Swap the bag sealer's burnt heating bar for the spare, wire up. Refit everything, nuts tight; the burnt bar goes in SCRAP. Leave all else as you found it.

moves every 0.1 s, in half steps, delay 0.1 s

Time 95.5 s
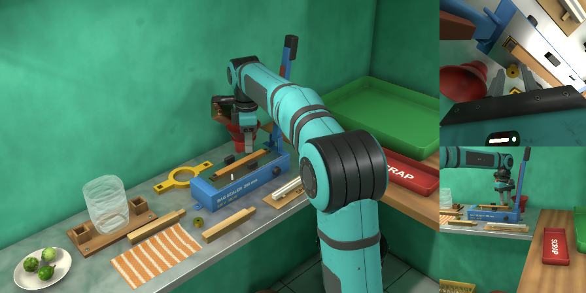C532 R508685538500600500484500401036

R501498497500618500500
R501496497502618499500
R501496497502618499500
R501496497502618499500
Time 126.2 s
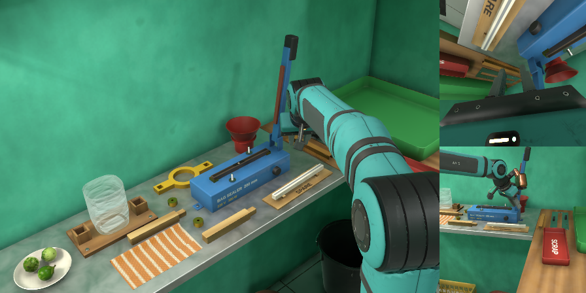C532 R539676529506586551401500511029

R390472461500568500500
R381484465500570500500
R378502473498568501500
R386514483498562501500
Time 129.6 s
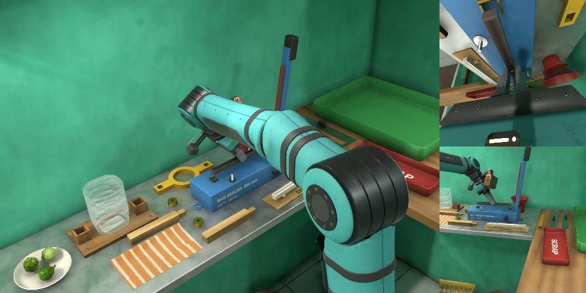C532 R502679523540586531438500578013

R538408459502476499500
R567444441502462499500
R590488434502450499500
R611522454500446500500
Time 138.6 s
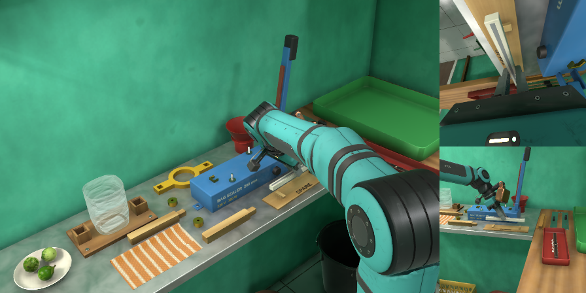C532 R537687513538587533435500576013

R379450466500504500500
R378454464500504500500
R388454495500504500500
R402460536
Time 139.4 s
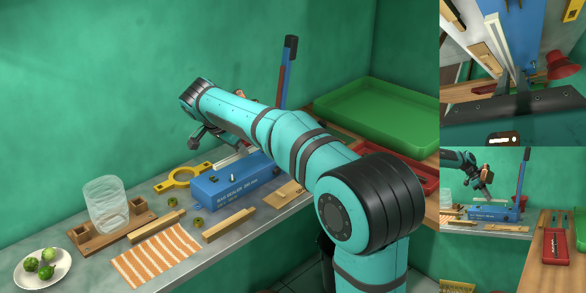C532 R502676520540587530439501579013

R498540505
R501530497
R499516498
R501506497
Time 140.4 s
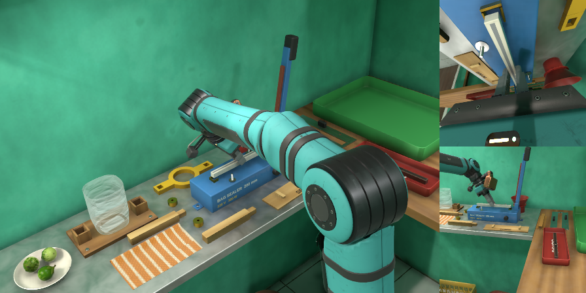C532 R502684522540587530439500579013

R499506498
R501508497
R501510497
R501508497
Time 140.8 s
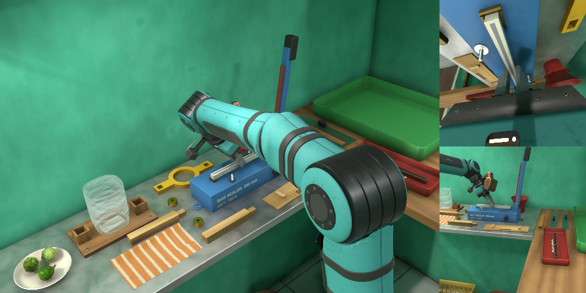C532 R501686522540587530439501579013

R501506497
hold
hold
R499500498500500500513
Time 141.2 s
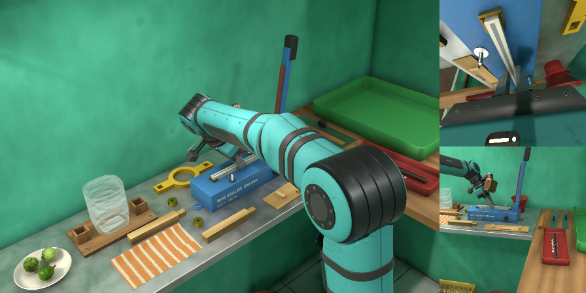C532 R501687522540587530439500579013

hold
hold
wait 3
R501476497
R506456498500498500500
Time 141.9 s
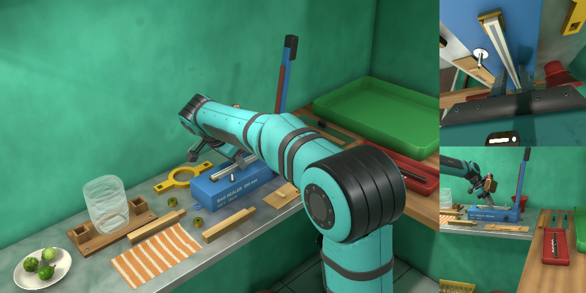C532 R501688522540587530439500579026

R529432497502484499500
R559428496502466499505
R595448497502446499500
R618480501502432499504
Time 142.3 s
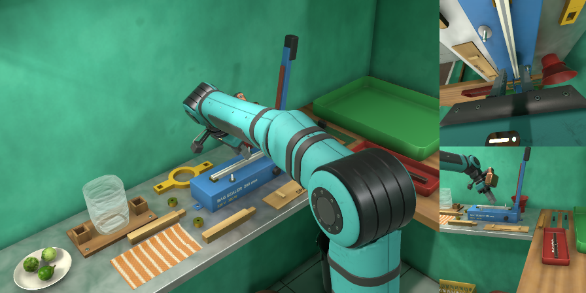C532 R508676522535586536428500570031

R625500511502428499500
R617504519502428499503
R606504529502432499500
R598504537504436500500
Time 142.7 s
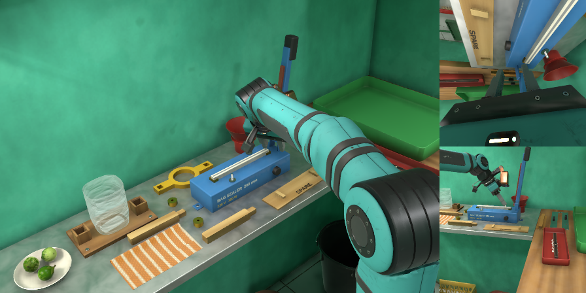C532 R530676525516586548405500531038

R593502541504440500500
R584506551502440499500
R576510562502438499500
R569518578502436499503
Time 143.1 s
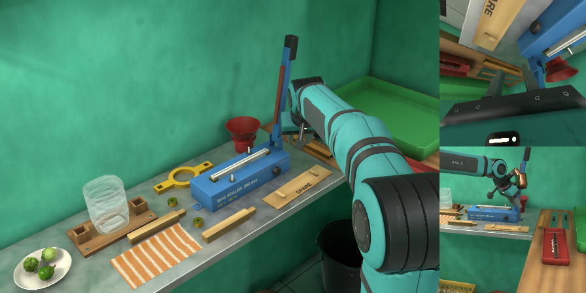C532 R547677534495586551400500491038

R562526592504432500500
R551534596503434501500
R538544586503444501500
R527548563503460501500
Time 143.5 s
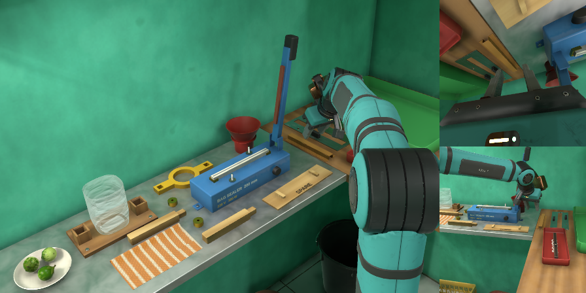C532 R558683552474585545413499451041

R515542533502476499500
R507530512
hold
R501504497
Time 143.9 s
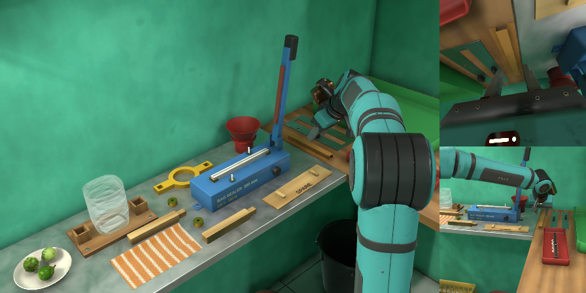C532 R560691559468585542421500439041

hold
hold
hold
R496504501501500502497
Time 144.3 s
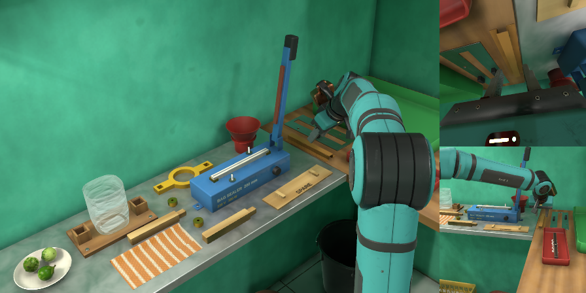C532 R560691559468585542421500439041

R494512507501498502497
R491524510500498500497
R490528513
R488530513500500500496
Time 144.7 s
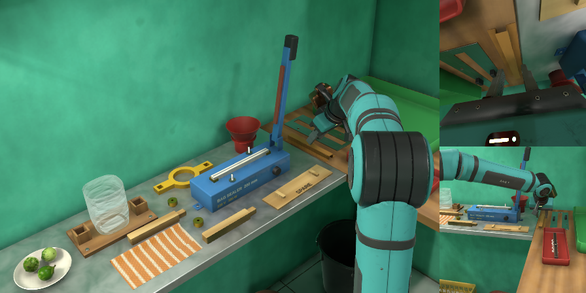C532 R559696561467585541421500438036

R488528513
R492524512
R495518509
R495510504
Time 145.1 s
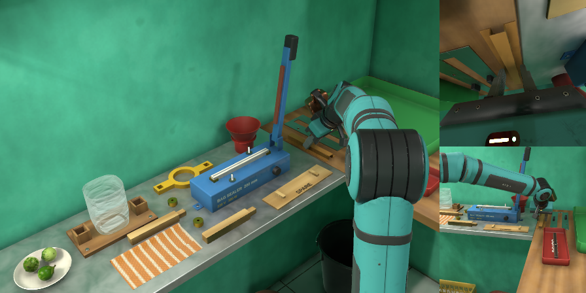C532 R557701563467585541421500438032

R496504501
hold
hold
R501496497502500499497
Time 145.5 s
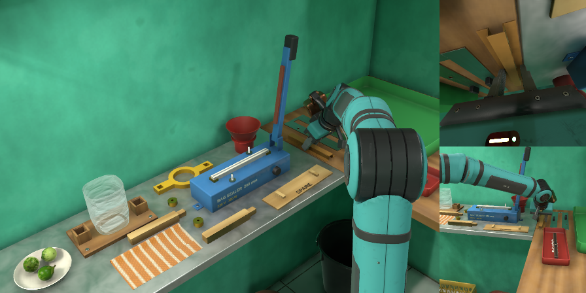C532 R556702564467585541421500438032

hold
R501498497500500500497
hold
R501498497500500500497
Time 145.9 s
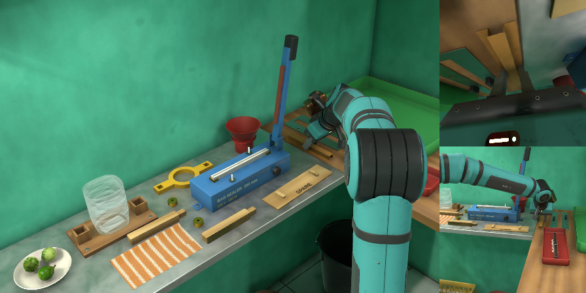C532 R556702564467585542421500438026

hold
R501496497500500500497
hold
R499496498500500500497
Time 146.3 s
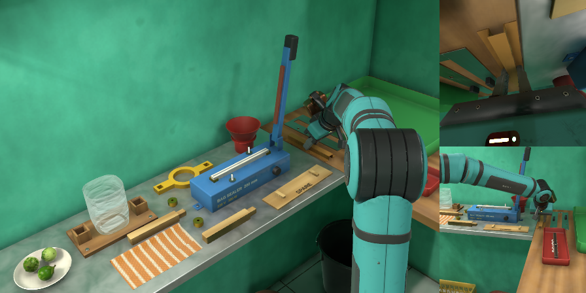C532 R556702564467585541421500438020

hold
R499496498500500500497
hold
R501498497500500500497
R501498497502500499497
R501498497502500499497
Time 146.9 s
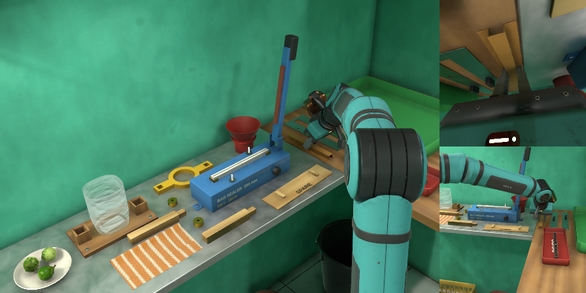C532 R556702564467585541421500438018

hold
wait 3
R501480497500500500497
R500460494500502500497
R497432475500514500497
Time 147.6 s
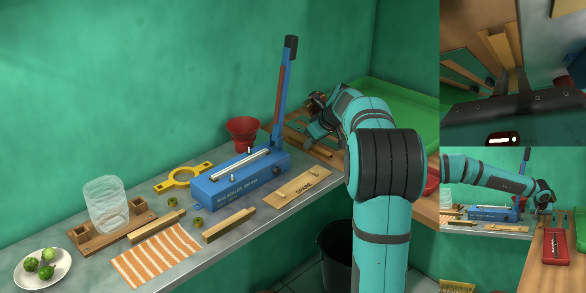C532 R556702564468585542421500438018

R493418449500530500497
R488424415500550500497
R484440388502566499497
R477458382502572499497
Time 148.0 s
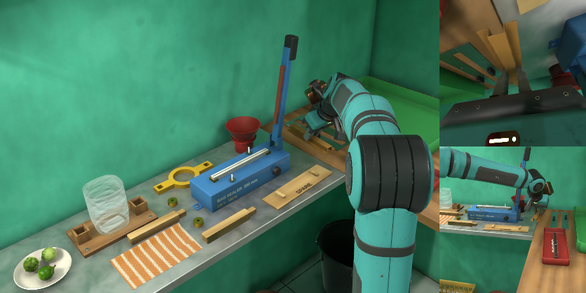C532 R555689556475585546412500453018

R469464390500570500497
R462470399500566500497
R454470406500564500497
R449468408500562500497
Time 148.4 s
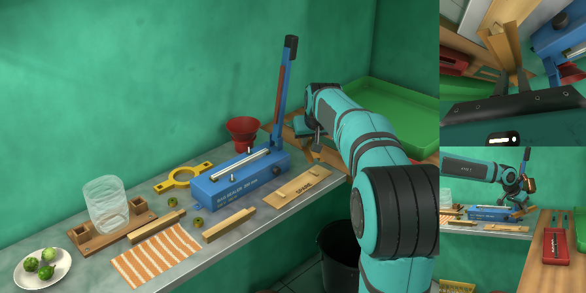C532 R550682535498585553400500496018

R438464413500564500497
R428462415500566500497
R411462427498568501497
R393462447498570501500
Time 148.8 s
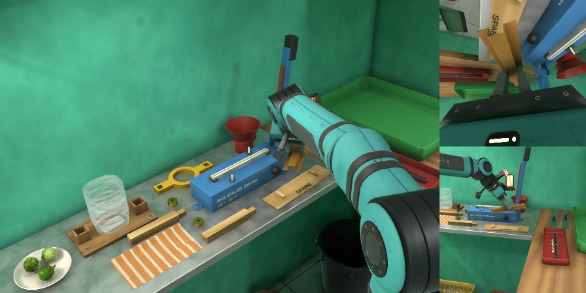C532 R537675516522584549409500541018

R380470485498562501500
R376480523498550501500
R386500549498536501500
R400522558498528501500
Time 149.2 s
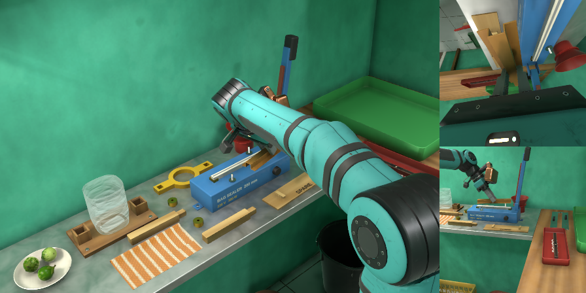C532 R515670515538584537430500572018

R428542546501518502500
R457552528501510502497
R484546508501504502497
R496540501500500500497
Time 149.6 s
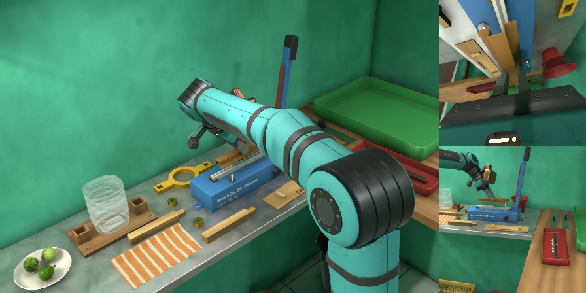C532 R503678523542585533439500579018

R499524498500500500497
R499510498500500500497
R499500498500500500497
R501498497500500500497
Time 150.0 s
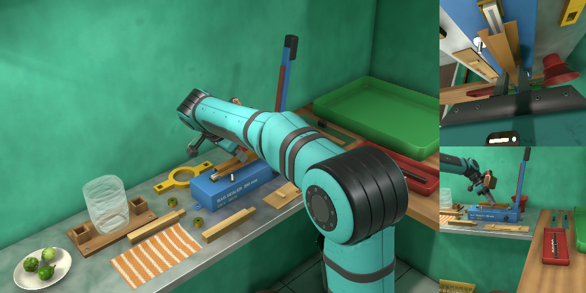C532 R502683523542585532439500579018

R501498497500500500497
R501498497500500500497
R501498497500500500497
R499498498501500502497
R499502498501500502497
R501506497
R500510496
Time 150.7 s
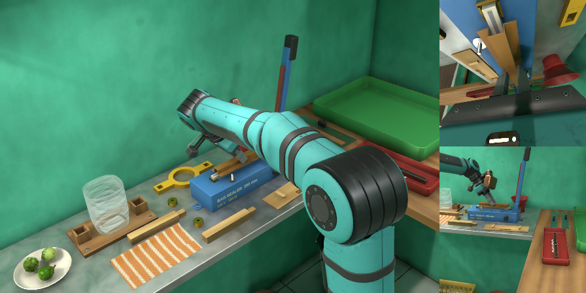C532 R502683523542585532439500579018

R501510497
R499510498500498500497
R501510497500500500497
R501508497
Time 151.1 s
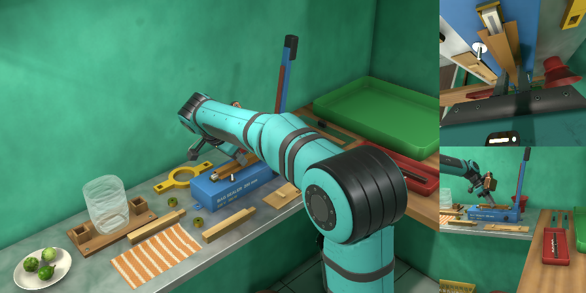C532 R502686523542585533439500579018

R501506497
hold
R501500497
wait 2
R501500497500500500511
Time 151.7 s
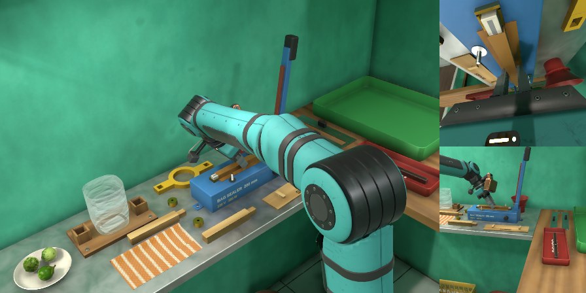C532 R502687523542585532439500579018

hold
hold
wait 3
R501480497
R505458496500498500505
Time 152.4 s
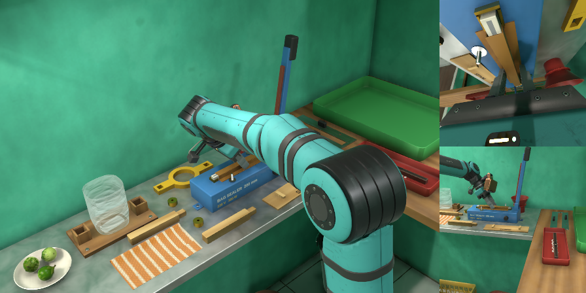C532 R502687523542585532439500579029

R526432496500490500500
R556422495500480500511
R595438495500470500500
R621468496500460500511
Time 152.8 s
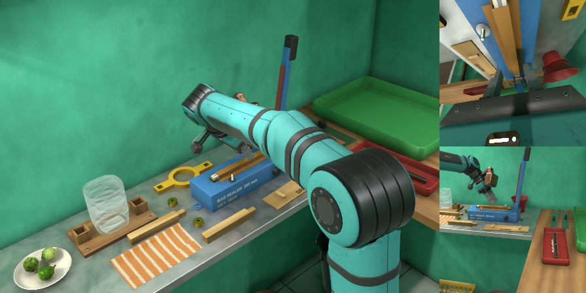C532 R507677523540585534434500575045

R635492499502454499500
R635504505502448499514
R630510520502444499500
R622514536502440499514
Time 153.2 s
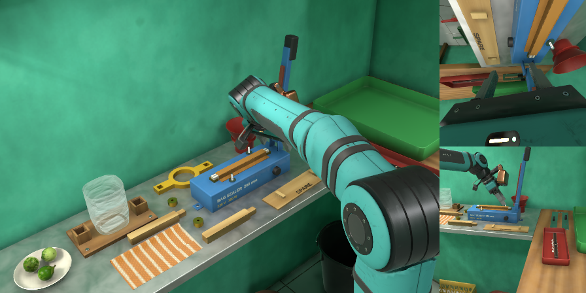C532 R533674524526585545413500550070

R609516554502440499500
R597516565502440499500
R585518578500440500509
R576522590502438499500
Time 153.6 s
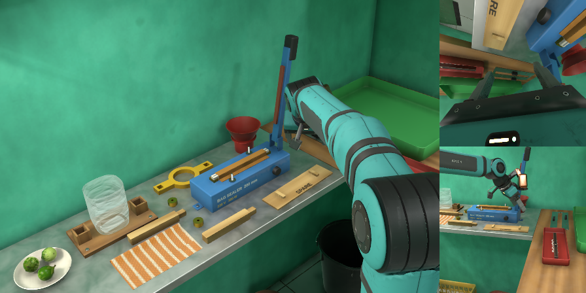C532 R551677533509585552402500518084

R569526604502438499505
R560528614502438499500
R549530620502440499500
R543532621503444501500
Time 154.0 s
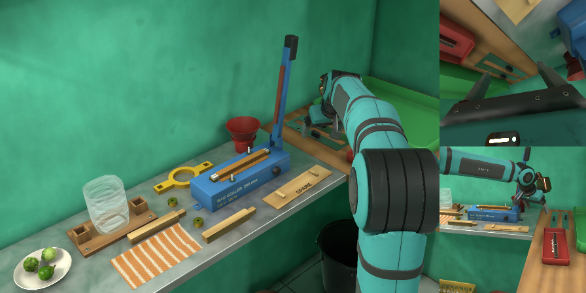C532 R565683555486585550404500473098

R536532613503450501500
R527528597502460499500
R519520576502468499500
R510512554500478500500
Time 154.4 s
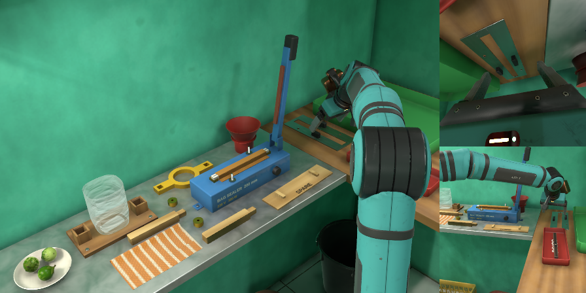C532 R571690576471585544416500445098

R507506534501486502500
hold
R503498501
hold
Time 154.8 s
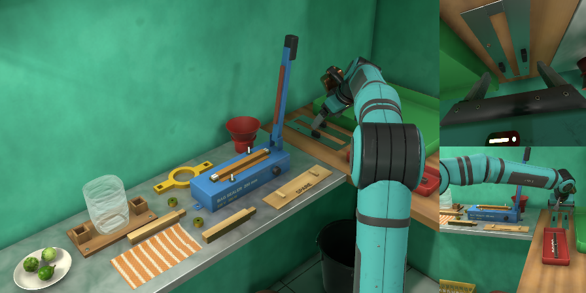C532 R572691582467585541421500438098

hold
hold
R498504501500500500494
R494512507
R491522510
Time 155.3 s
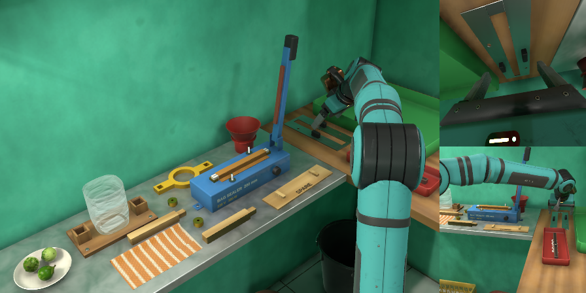C532 R572692582467585542421500439092

R488528513
R486530514
R487530516
R490526513
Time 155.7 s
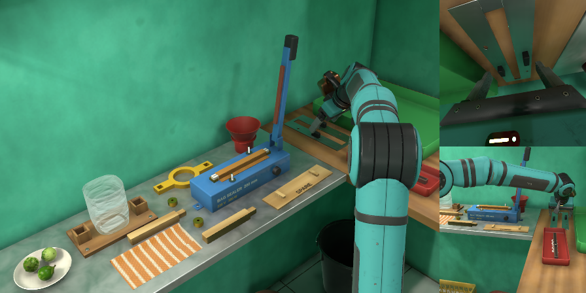C532 R569698585467585542421500439092

R493518509
R495510504
R498504501
hold
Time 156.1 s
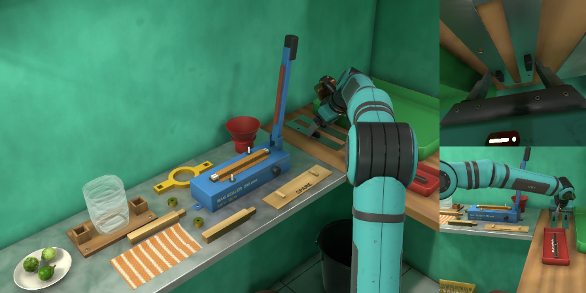C532 R568702587467585542421500438092

hold
R501498497500502500474
hold
R499498498500500500500
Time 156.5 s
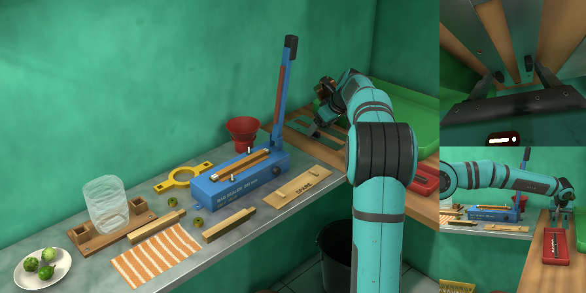C532 R568702587467585542421500439078

hold
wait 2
R501478497
R500458494500502500500
R500428472502516499500
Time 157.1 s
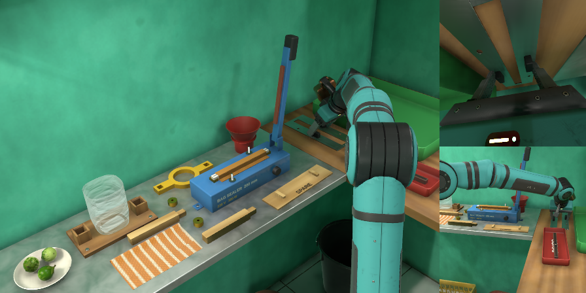C532 R568700587467585542421500439076

R500412444502532499500
R502414407502552499500
R501432382500566500500
R497452366500576500500
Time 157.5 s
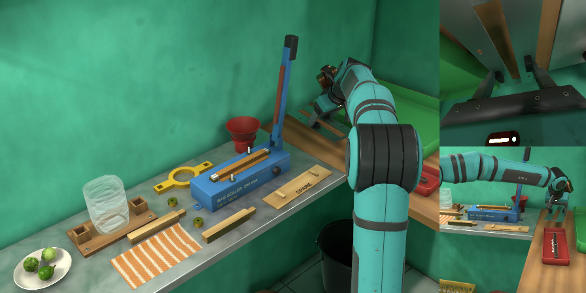C532 R568686576478585549409500459076

R489464363500576500500
R474470362499574498500
R455472365499568498500
R436472370499562498500
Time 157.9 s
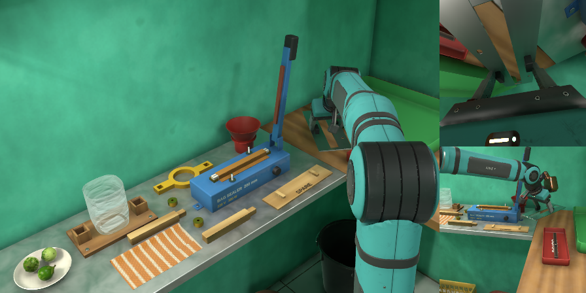C532 R565680551503585553400500507076

R424474377500556500500
R412476384498550501500
R403476390498546501500
R396476395498542501500
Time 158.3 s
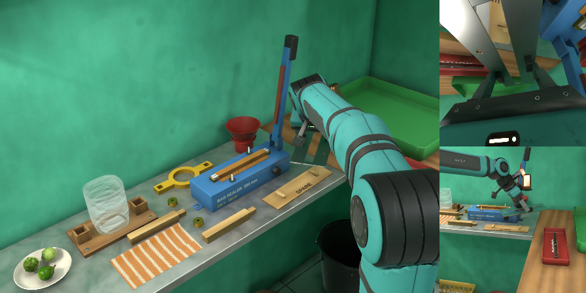C532 R551676528522584549409500542076

R391476399498540501500
R385476405498536501500
R380474414498536501500
R374472431498536501500
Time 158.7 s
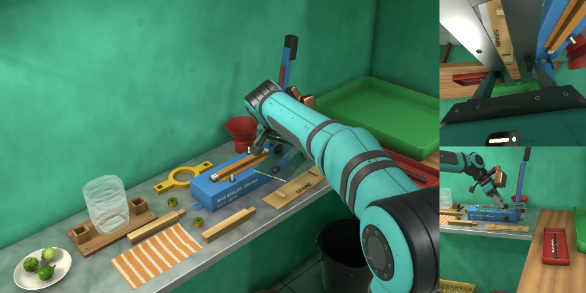C532 R531671509534584542423500563076

R372470458498536501500
R388472516498528501500
R413480575498516501500
R443508606
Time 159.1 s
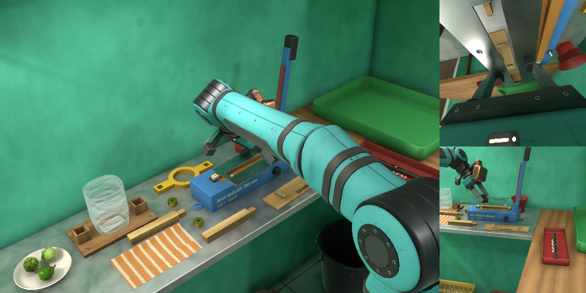C532 R511667503541584535436499577076

R465538602500502500500
R483554567
R492558533
R497548508
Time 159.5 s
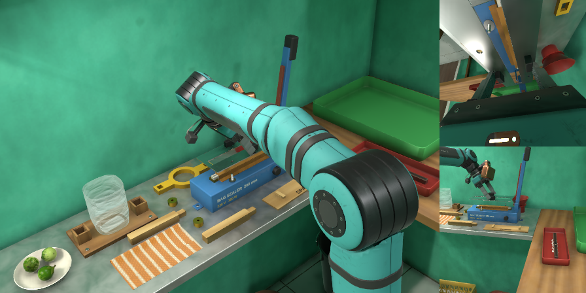C532 R503673522542585532439500579076

R497538499
R499520496
R501506497
R501498497
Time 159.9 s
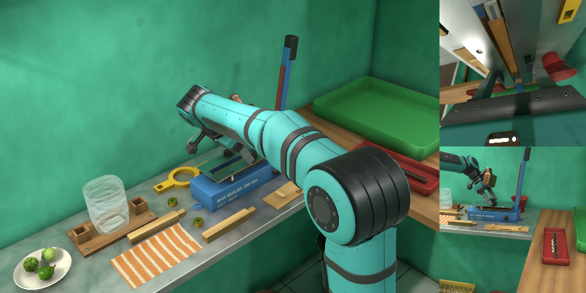C532 R502680523542585533439500579076

hold
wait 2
R501498497
R499500498
R499504498
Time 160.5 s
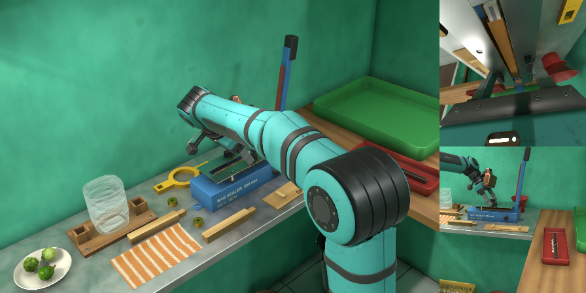C532 R502681523542585533439500579076

R501508497
R501510497
R501510497
R501510497
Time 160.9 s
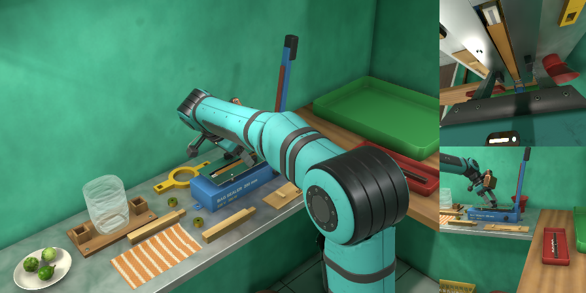C532 R502683523542585533439500579076

R501510497
R501508497
R499508498
R499508498
